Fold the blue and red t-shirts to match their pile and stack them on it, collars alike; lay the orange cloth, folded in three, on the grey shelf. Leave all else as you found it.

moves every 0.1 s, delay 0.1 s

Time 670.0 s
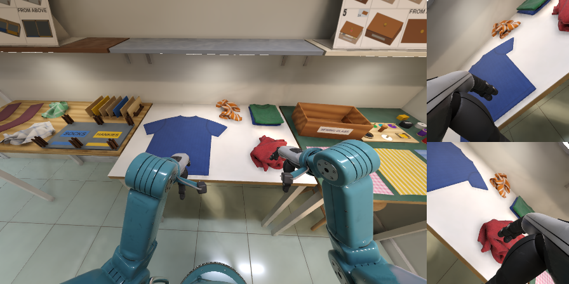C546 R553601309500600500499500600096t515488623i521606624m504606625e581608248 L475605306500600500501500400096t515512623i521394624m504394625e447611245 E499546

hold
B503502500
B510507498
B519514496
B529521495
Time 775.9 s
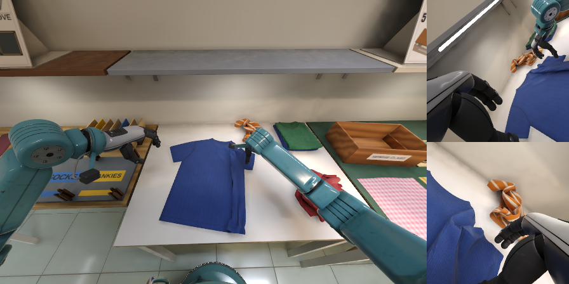C546 R540631351500600500535500594071t515504624i521590626m504590625e579594272 L448586319515596522444526422052t515487625i521419625m504420625e384587248 E499546

R499511499
R500510500e501500500
R500508500
R501506501
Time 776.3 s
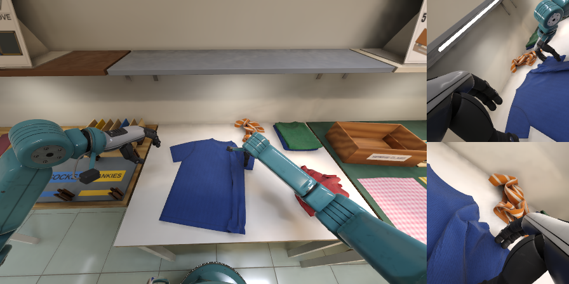C546 R540635350500600500537500593071t515504624i521590626m504590625e579595272 L448586319515596522444526422052t515487625i521419625m504420625e384587248 E499546

R500503500
hold
hold
R501502501t500502500m500499501
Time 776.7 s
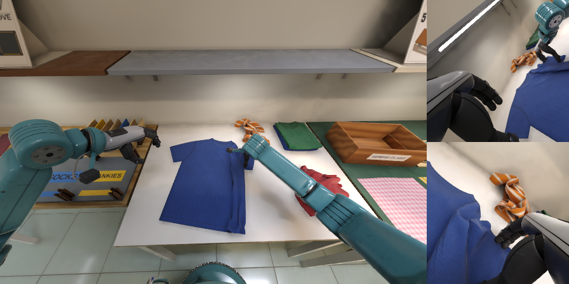C546 R540636351500600500537500593071t515504624i521590626m504589625e579595272 L448586319515596522444526422052t515487625i521419625m504420625e384587248 E499546

R501502502t500506500i500496500m500495501
R501502503
R501503503t500506500i500496500m500495500
R501503503t500505500i500496500m500495500
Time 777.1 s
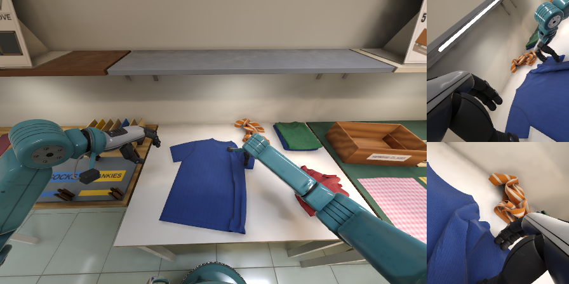C546 R541636352500600501537499593061t515509624i521586626m504584625e579595272 L448586319515596522444526422052t515487625i521419625m504420625e384587248 E499546

R501503503t500505500i500496500m500495500
R502502503i500496500m500495500
R501502503t501504500i500495500m500495500
R501503503t500504500i500495500m500495500
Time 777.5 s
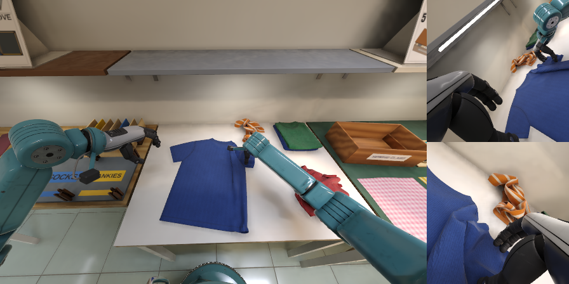C546 R541636353500600500537500593052t515512624i521580626m504579625e579594273 L448586319515596522444526422052t515487625i521419625m504420625e384587248 E499546

R501503503t500504500i500495500m500496500
R502502503t500505500i500495500m500496500
R502502503i500495500m500496500
R501503503t500505500i500494500m500496501
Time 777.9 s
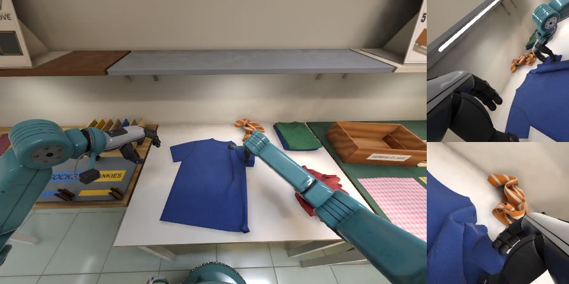C546 R542636355500600500537500593044t515515624i521575626m504574625e578594274 L448586319515596522444526422052t515487625i521419625m504420625e384587248 E499546

R501503503t500505500i500495500m500496501
R502503503i500495500m500496500
R502503503t501505500i500494500m500495500
R502503502t501506500i500494500m500495500
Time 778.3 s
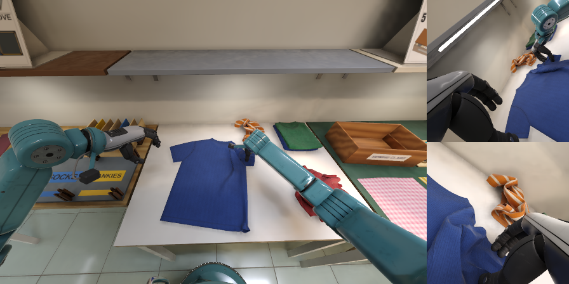C546 R542636356500600500537500593036t514517625i521569626m504568625e578593275 L448586319515596522444526422052t515487625i521419625m504420625e384587248 E499546

R501503502i500494500
R502503503t501506500i500494500m500495500
R502503503t500507500i500494500m500495501
R502503503t500508500i500494500
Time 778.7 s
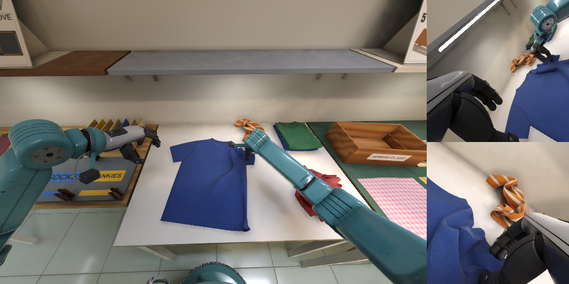C546 R543636357499600500537500593028t515519625i521562626m504562625e578593275 L448586319515596522444526422052t515487625i521419625m504420625e384587248 E499546

R502503503t500503499i500494499m500495500
R502503503i500494500m500494500
Ri500494500m500495500
R501502501i500495500m500495500
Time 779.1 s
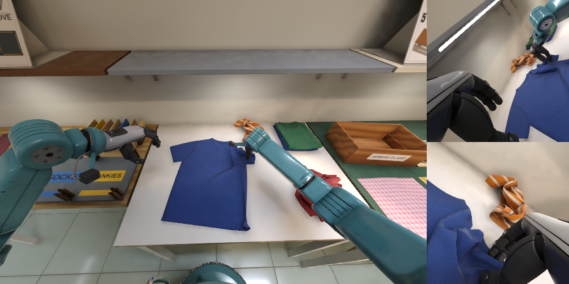C546 R543636358499600500537500593021t514520624i521556626m504555625e577592276 L448586319515596522444526422052t515487625i521419625m504420625e384587248 E499546

Ri500494499m500495500
Ri500494499m500495500
Ri500494499m500495500
R500501500t501504500i500496499m500497500
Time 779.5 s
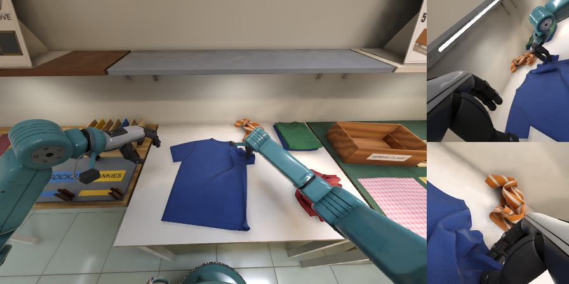C546 R543636358499600500537500593014t514520624i521550625m504550625e577592276 L448586319515596522444526422052t515487625i521419625m504420625e384587248 E499546

Rt502516498i499493497m500497498
Rt503528493i498486493m501493496
R501500500t504536488i498483491m501490494
Rt504532488i498486492m501490495
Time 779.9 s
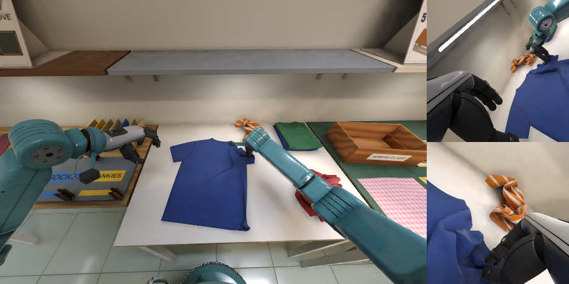C546 R543636358499600500537500593000t515528624i521541622m505545623e577592276 L448586319515596522444526422052t515487625i521419625m504420625e384587248 E499546

hold
Rt504531488i497484491m501492496
Rt504532488
hold
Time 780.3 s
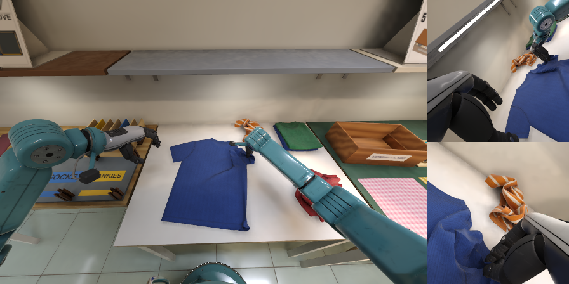C546 R543636358499600500537500593000t515530624i521544623m505545624e577592276 L448586319515596522444526422052t515487625i521419625m504420625e384587248 E499546

hold
R500500500
R500500499t503532487
R501499497
R501498496
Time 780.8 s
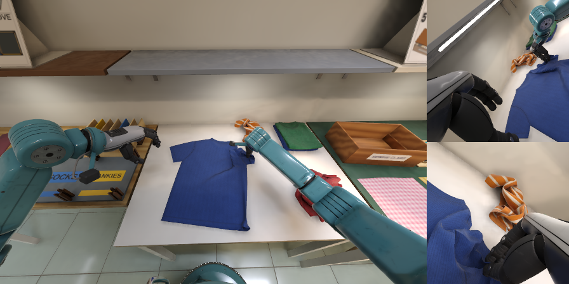C546 R543635358500600500537500593000t515531624i521544624m506545624e578592275 L448586319515596522444526422052t515487624i521419625m504420625e384587248 E499546

R500497495
R500497495
R500498496
R500499496
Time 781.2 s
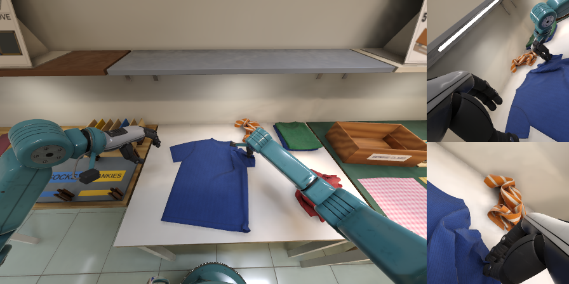C546 R544634356500600500537500593000t515531624i521545624m506546625e579593274 L448586319515596522444526422052t515487625i521419625m504420625e384587248 E499546

hold
hold
hold
R500499496
R500498495
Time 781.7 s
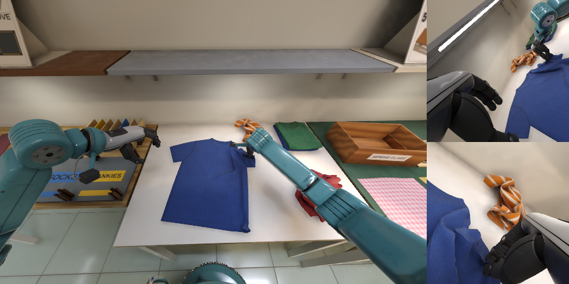C546 R544634355500600500537500593000t515532624i521545624m506546625e579593274 L448586319515596522444526422052t515487625i521419625m504420625e384587248 E499546

R500497494
R500497493
hold
hold
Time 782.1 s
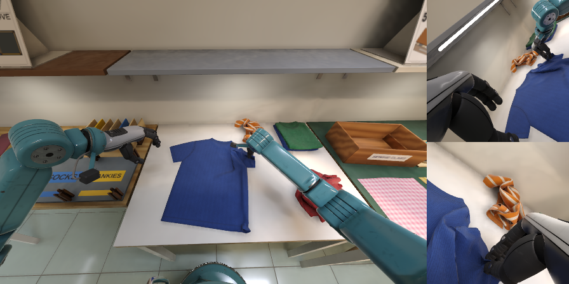C546 R544633354500600501537500593000t516535624i521547625m506548626e580593273 L448586319515597521444526422052t515487625i521419625m504420625e384587247 E499546

Rm499488493
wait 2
R500499496
R500498495
R500497495
